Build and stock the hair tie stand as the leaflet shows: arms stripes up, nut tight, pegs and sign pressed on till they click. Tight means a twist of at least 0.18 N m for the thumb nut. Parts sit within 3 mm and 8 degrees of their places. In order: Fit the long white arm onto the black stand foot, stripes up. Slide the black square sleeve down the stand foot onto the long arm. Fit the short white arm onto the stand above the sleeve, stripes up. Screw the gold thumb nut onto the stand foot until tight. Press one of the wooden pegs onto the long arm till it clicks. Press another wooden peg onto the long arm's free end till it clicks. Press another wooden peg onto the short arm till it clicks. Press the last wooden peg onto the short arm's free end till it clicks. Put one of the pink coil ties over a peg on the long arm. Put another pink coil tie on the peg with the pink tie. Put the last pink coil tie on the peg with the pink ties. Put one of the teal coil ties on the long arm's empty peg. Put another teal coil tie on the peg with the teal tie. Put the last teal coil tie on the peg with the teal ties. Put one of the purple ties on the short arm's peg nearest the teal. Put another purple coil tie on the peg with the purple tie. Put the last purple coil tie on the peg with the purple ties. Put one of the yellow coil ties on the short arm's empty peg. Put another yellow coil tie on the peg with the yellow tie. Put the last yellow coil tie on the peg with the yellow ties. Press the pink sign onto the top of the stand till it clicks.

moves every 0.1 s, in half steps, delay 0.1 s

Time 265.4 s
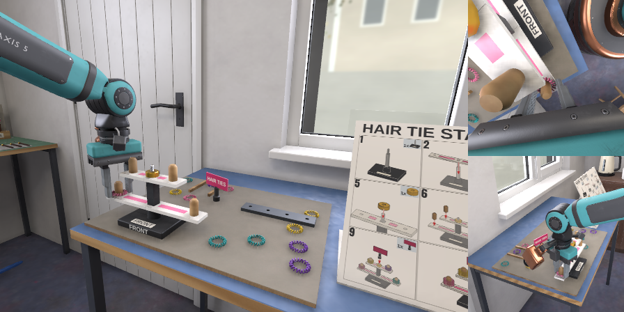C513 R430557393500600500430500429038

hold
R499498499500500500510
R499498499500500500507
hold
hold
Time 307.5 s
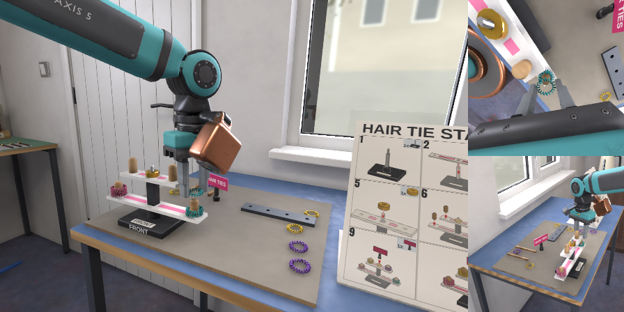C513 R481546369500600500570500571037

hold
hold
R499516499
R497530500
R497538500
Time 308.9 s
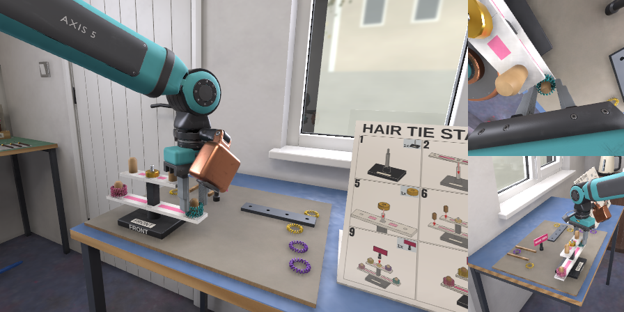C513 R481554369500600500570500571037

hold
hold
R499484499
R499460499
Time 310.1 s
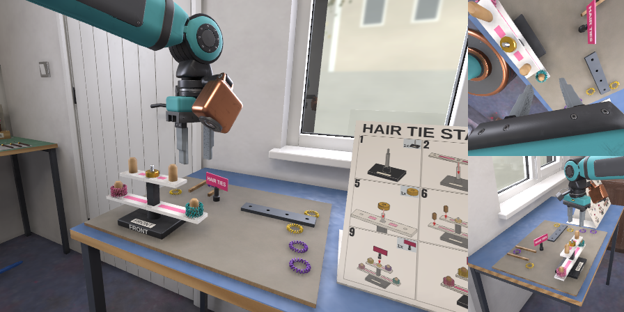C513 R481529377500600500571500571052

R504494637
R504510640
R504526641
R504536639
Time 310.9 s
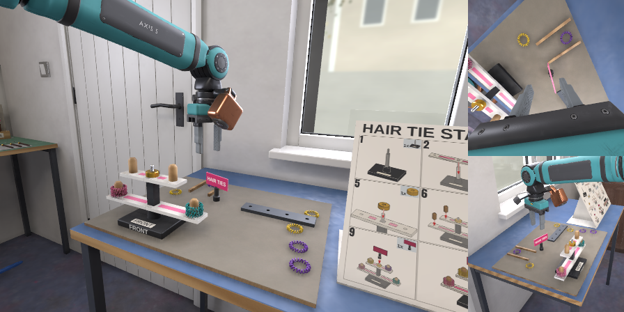C513 R483535420500600499572500570052

R503580617
R503586606
R501588588
R500584564
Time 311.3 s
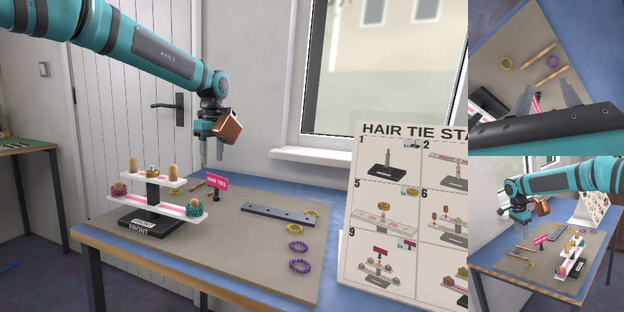C513 R484548439500600500572500570052

R499572541
R497558520500502500500
R499536507
R499520501
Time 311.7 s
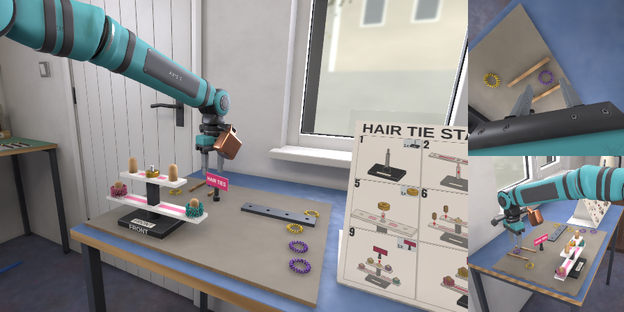C513 R484560446500600500572500569052

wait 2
R499498499
hold
R499500499
R497516497
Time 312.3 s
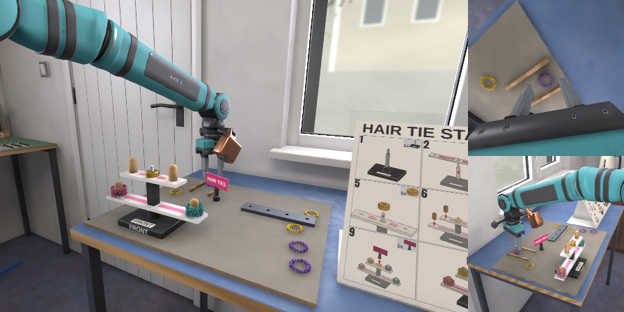C513 R484562446500600500572500569052

R497532497
R497542497
R497538497
R499524499
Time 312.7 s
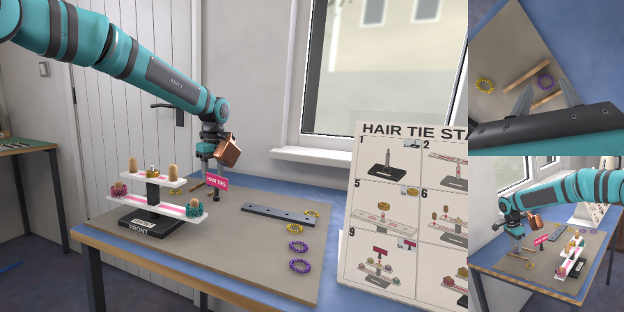C513 R484566446500600500572500569052

hold
hold
hold
hold
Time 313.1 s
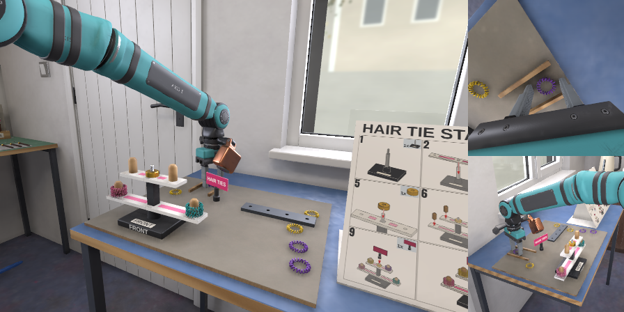C513 R484569446500600500572500569052

R499496499500500500481
hold
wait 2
R497484497
R496460493
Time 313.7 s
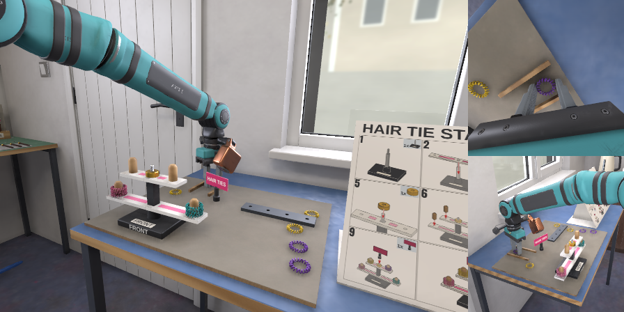C513 R484569446500600500572500569038

R494428480
R489400459
R484388438
R480388417500498500500
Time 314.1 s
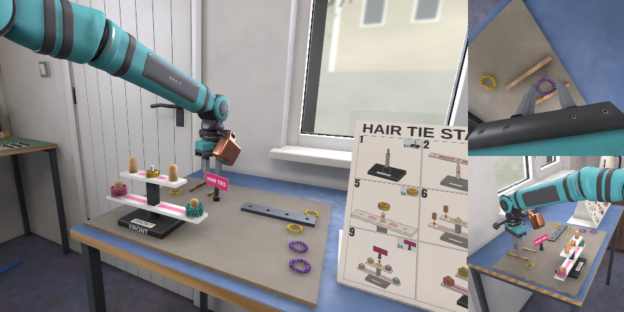C513 R484561443500600500572500569038

R475396402
R472408390
R471418380
R470426376
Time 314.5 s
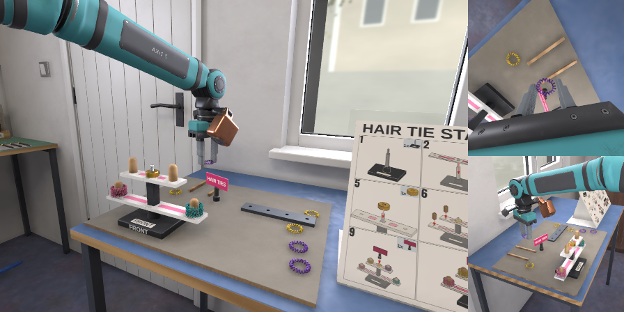C513 R481545429500600500572500570038

R469434372500498500500
R467440367
R468446364
R467452363
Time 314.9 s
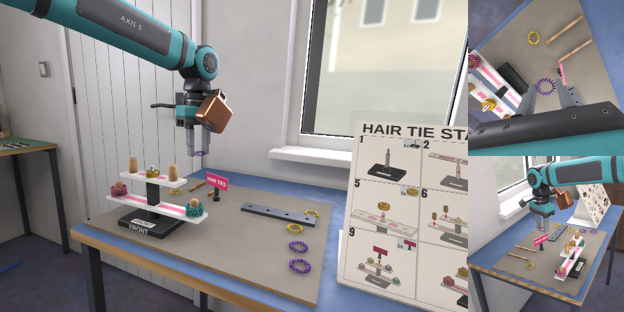C513 R476534410500600501571500570038

R469458367499498499500
R470464374
R472472390
R476480408
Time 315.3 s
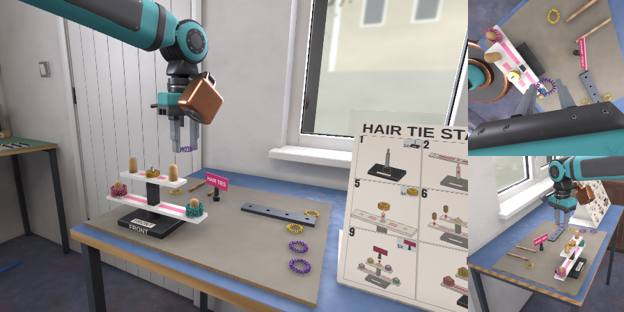C513 R472527389500600501571499571038

R482492431
R489506455
R494520475
R496526487
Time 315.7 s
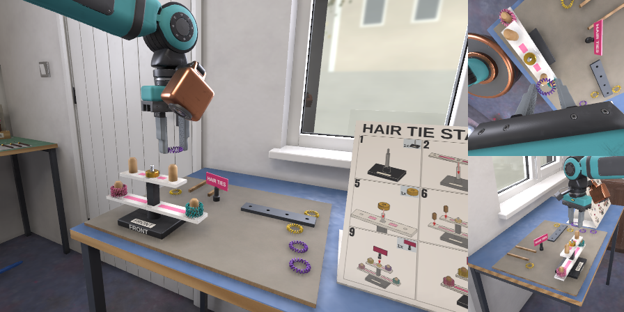C513 R469526376500600501571499571038

R497524494
R497514497
R499506499500500500500
hold
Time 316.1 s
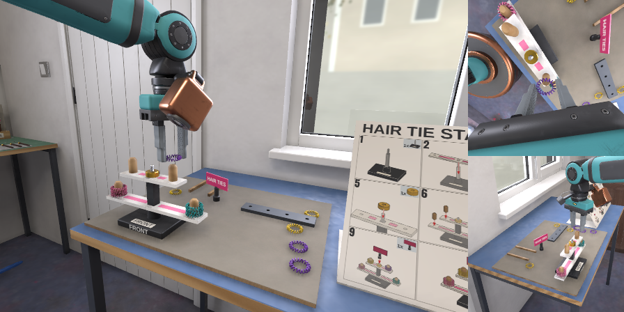C513 R468530375500600500571500571038

hold
hold
R497514500
R497530500
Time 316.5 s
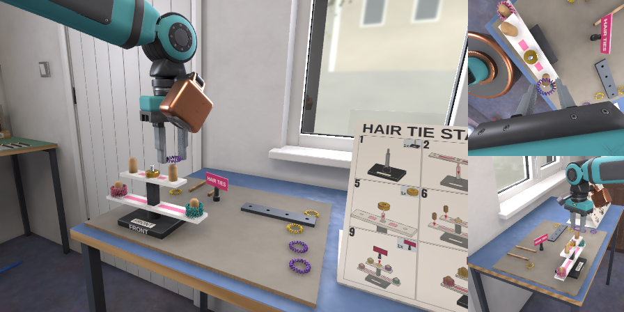C513 R469530375500600500570500571038

R497544500
R497548500
R499542499
R499534499
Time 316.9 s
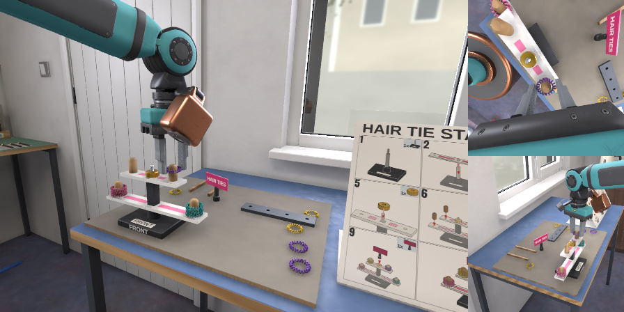C513 R468537375500600500570500571038

R499520499
hold
hold
hold
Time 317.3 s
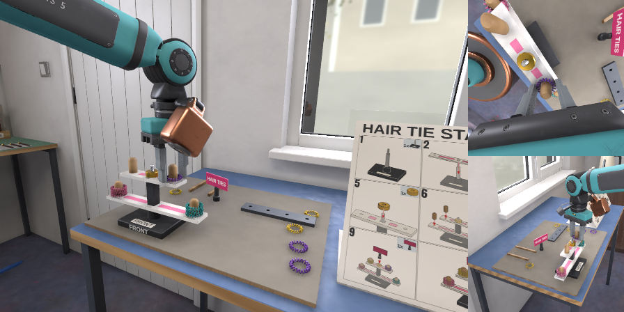C513 R468541375500600500571500571038

hold
R499498499500500500510
R499498499500500500507
hold
hold
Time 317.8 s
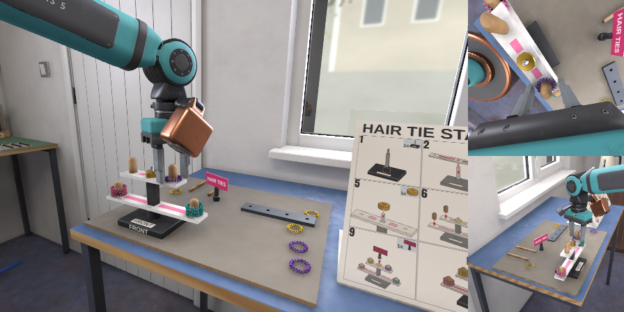C513 R468541375500600500570500571045

R499484499
R500462497
R506440494500500500508
R520430489
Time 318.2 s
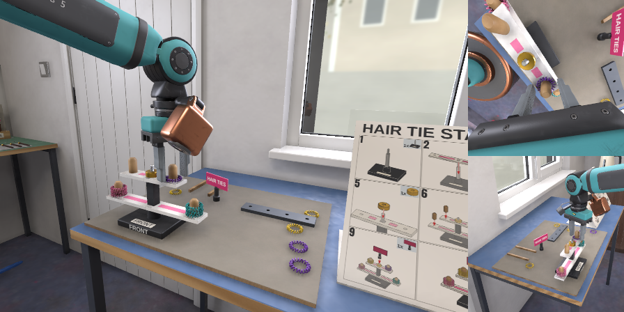C513 R469539375500600500571500571045

R538436479
R562452469
R582476458
R602502450
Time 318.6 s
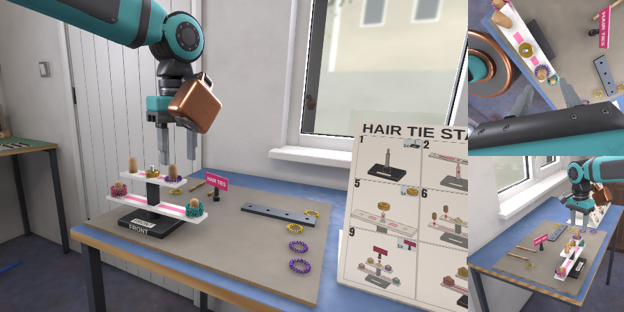C513 R473529372500600500570500571053

R612524445500502500500
R616540444
R615552443
R613558444
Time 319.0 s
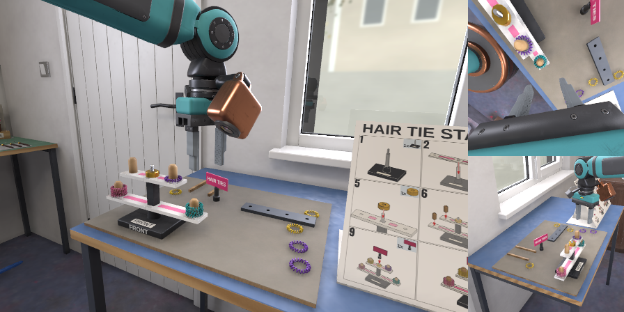C513 R490531365499600500571500571053

R611564444
R609568445500502497500
R606572445
R605576447
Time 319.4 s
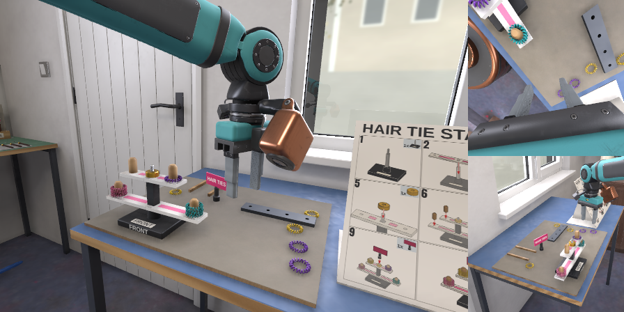C513 R508541356499600501571500570053

R596574452
R586568459
R571558466499502499500
R554546471
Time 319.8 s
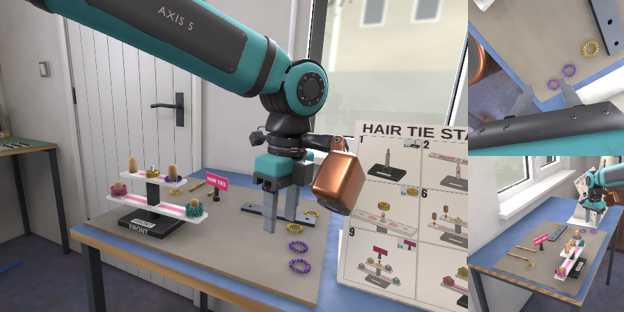C513 R524553349499600501572500570053

R537536480
R520530488
R508522494
hold
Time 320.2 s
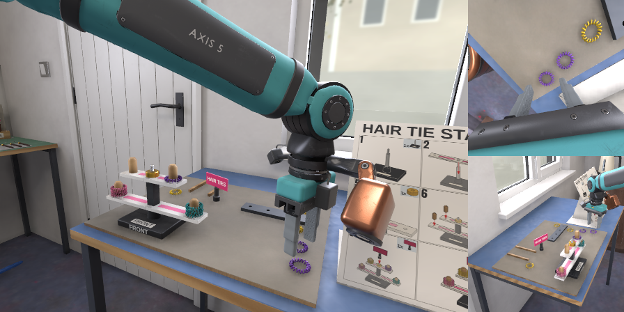C513 R532560345499600500572500569053

hold
hold
hold
R497516500
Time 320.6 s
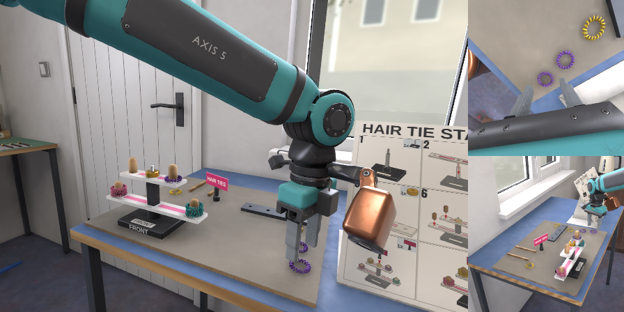C513 R532562345500600500572500569053

R497534500
R497544500
R497538500
R496522499
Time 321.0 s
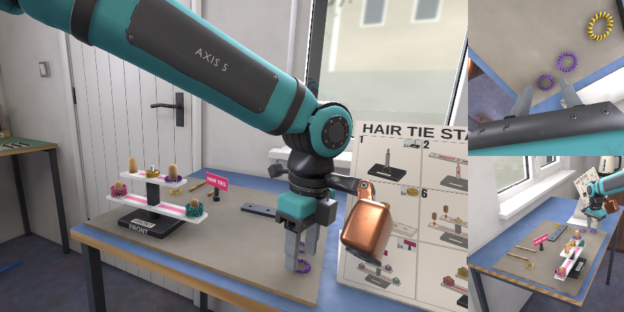C513 R532567345500600500572500569053

R496510499
hold
hold
hold
R499496499500500500480
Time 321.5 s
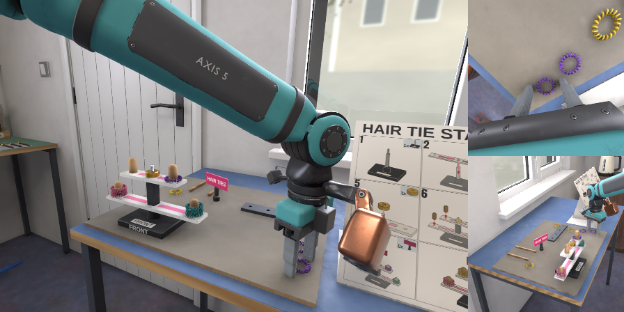C513 R532570345500600500572500569053

hold
hold
hold
R497494500
R494470500
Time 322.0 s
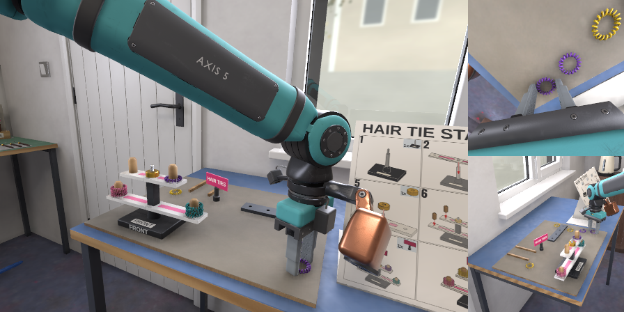C513 R532569345500600500572500569038

R487442504
R469410512
R449392521
R427388533500498500500
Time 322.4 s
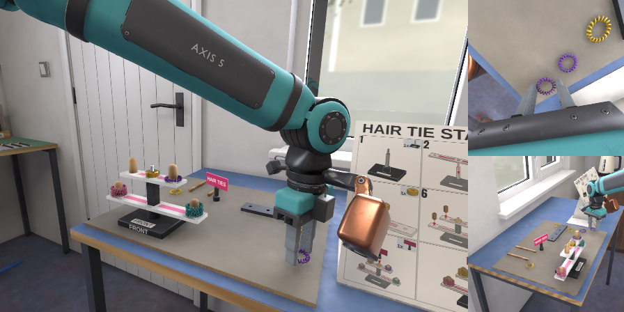C513 R530563346500600500572500569038

R410392541
R396404547
R388416550
R382426553
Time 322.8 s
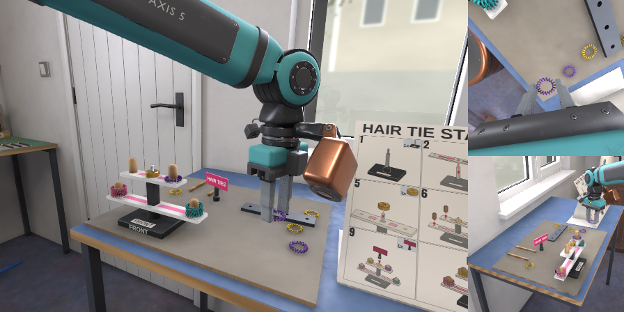C513 R518546351500600500572500570038

R376434556501498501500
R374442559
R371448559
R371454558500498500500
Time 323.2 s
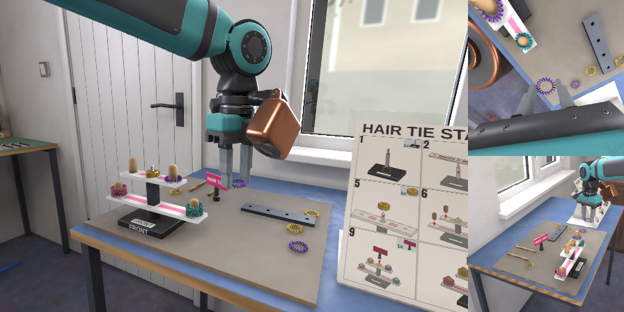C513 R500536360500600500571500570038

R373460558
R383468553
R396476546501498501500
R418486538
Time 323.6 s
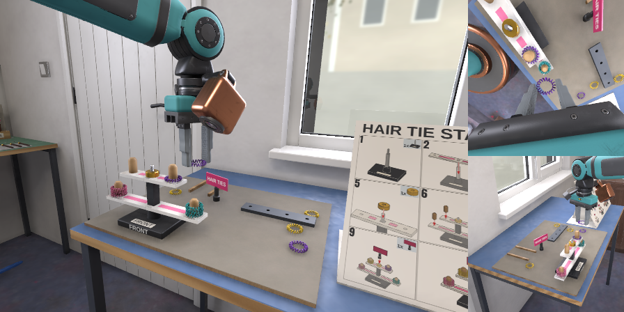C513 R480529369501600499571500571038

R439494527
R462508516
R479516507
hold
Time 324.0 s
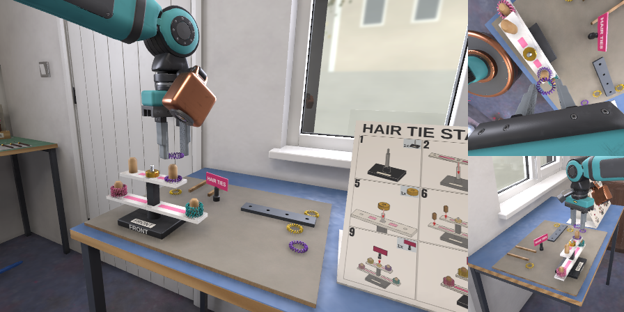C513 R469528375500600500570500571038

R497508500
hold
hold
hold
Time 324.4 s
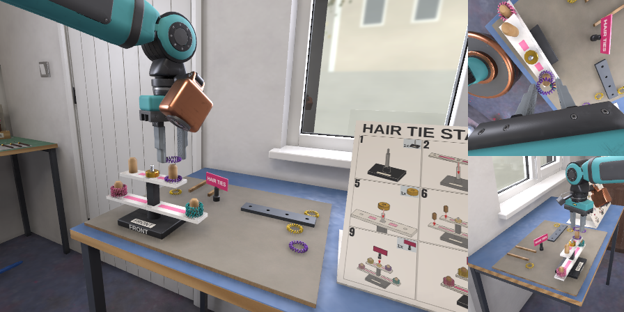C513 R468530375500600500570500571038

R499512499
R499524499
R499536499
R499540499
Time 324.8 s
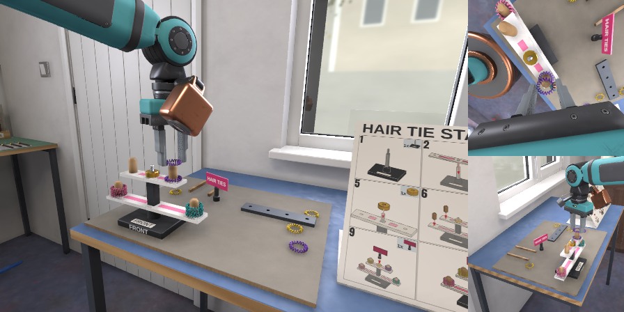C513 R468532375500600500570500571038

R499534499
R499526499
hold
R499506499
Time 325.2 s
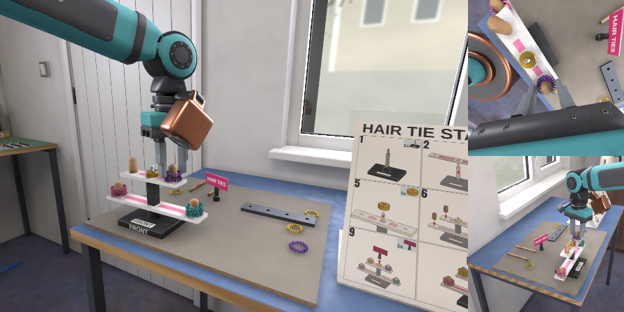C513 R468538375500600500570500571038

hold
hold
hold
R499498499500500500510
R499498499500500500508
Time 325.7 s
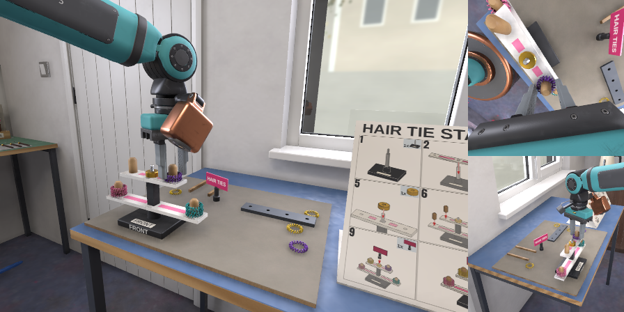C513 R469538375500600500570500571038

hold
hold
R500484500
R504462499
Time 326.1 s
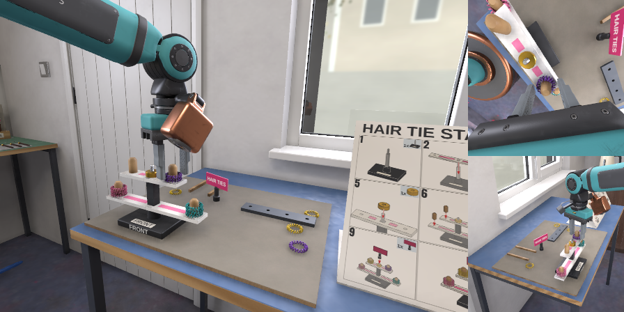C513 R469539375500600500570500571046

R517444494500500500507
R535438490500502500500
R562450483500504500500
R591472478
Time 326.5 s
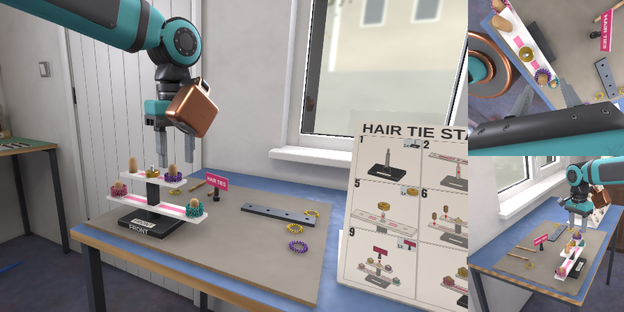C513 R472531374500600500571500571053

R612498473500506500500
R626524470500506500500
R630542468500508500500
R631554468
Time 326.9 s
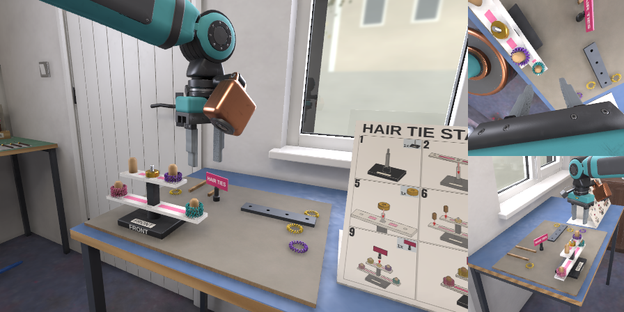C513 R489531370499600500573500569053

R628564467500506497500
R625570469500506497500
R622576468500506497500
R619578470499506499500
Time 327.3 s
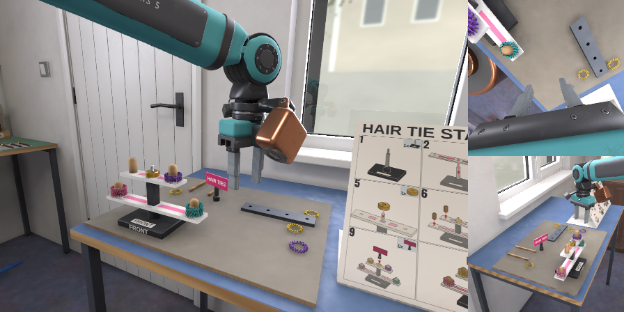C513 R510541365499600500575500566053

R613578472499506499500
R602574475498506499500
R585564478
R565552485500504497500
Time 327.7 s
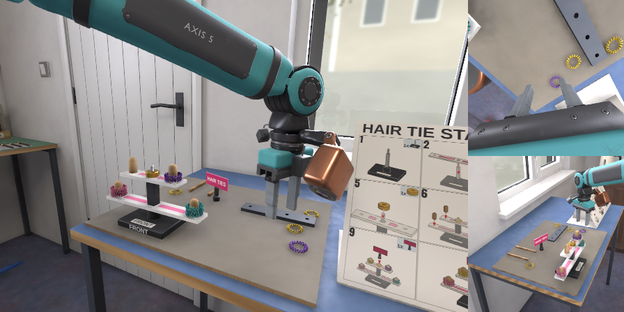C513 R527553361499600500577501564053

R544542487
R524534493
R511524496
hold
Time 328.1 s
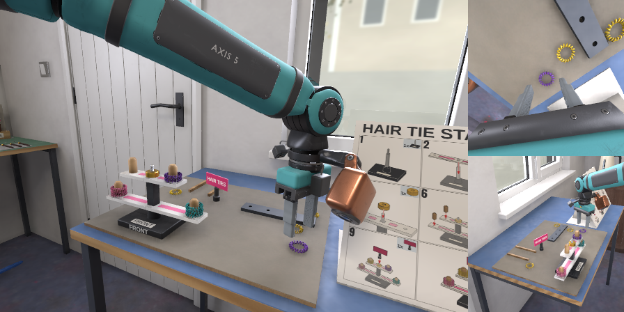C513 R535561360500600500578500563053

R498504499
hold
hold
hold
R498516499
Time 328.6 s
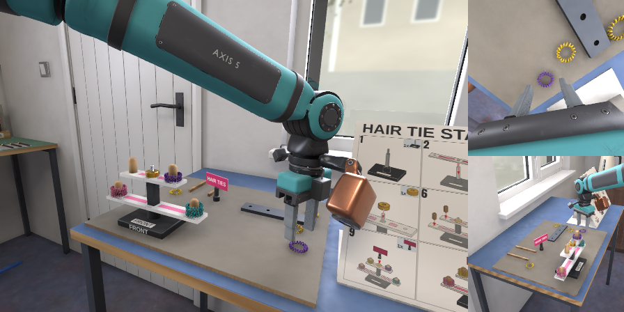C513 R535562359500600500578500563053

R497532497
R497542497
R497538497
R498524499
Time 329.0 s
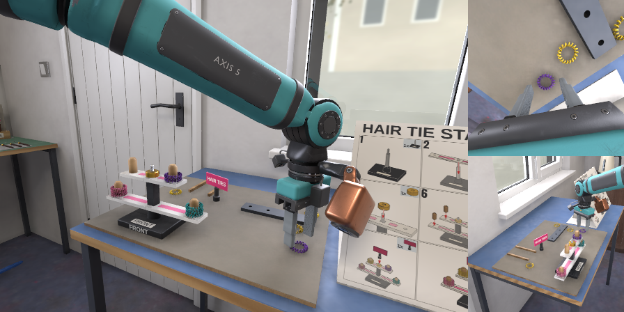C513 R535566359500600500578500563053

hold
hold
R496498499
hold
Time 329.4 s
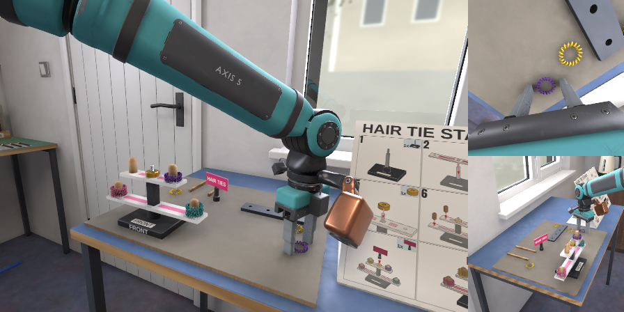C513 R535569359500600500578500563053

hold
hold
R498496499500500500481
hold
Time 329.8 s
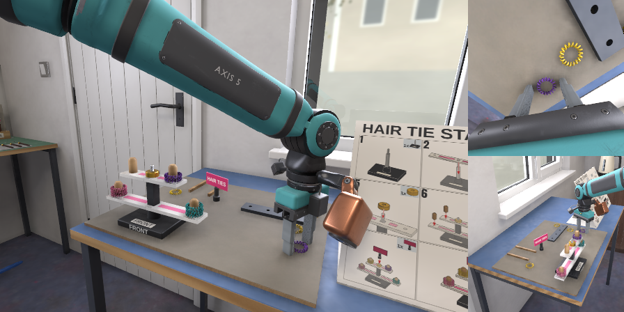C513 R535569359500600500578500563053

hold
hold
R498494499
R497470500500500500495
R492442501
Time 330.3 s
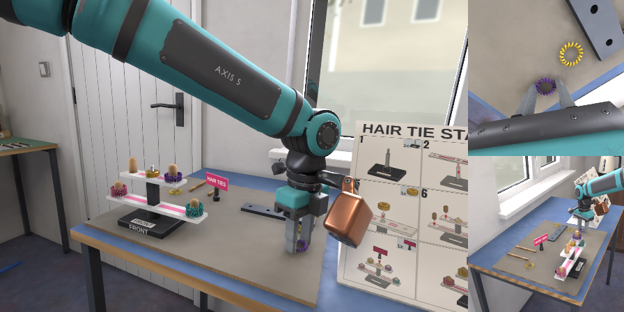C513 R535569359500600500578500563038

R476408504
R457388509500498500500
R432382515500496500500
R410388520
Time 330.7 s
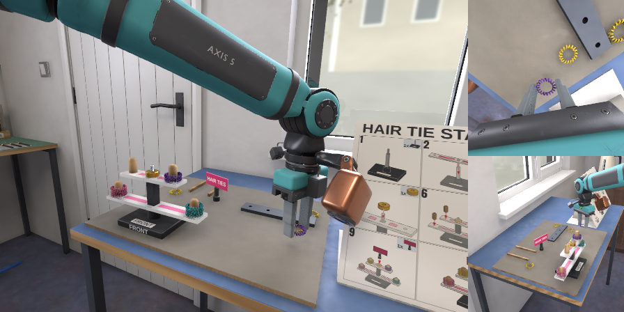C513 R532558360500600500578500563038

R393400524500494500500
R380412526502494501500
R373424528502492501500
R368434529502494501500
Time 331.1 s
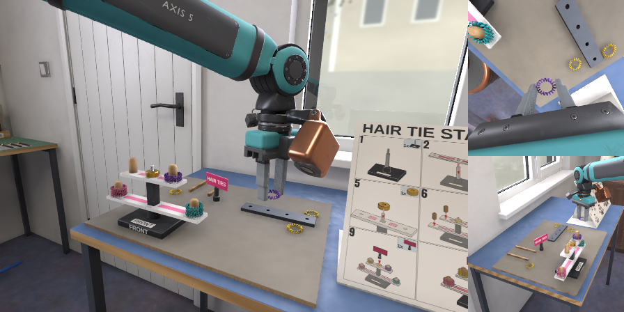C513 R517542364501600500576500565038

R365442531500494500500
R360450531500494500500
R360456530501494501500
R363464530501492501500
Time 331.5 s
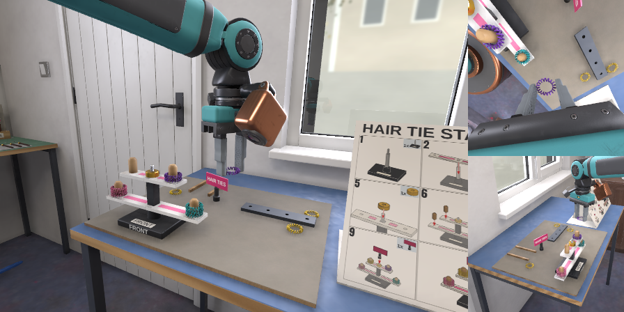C513 R497533368501600500574500567038

R375472526
R389480525500494503500
R413488519
R435496515501496501500
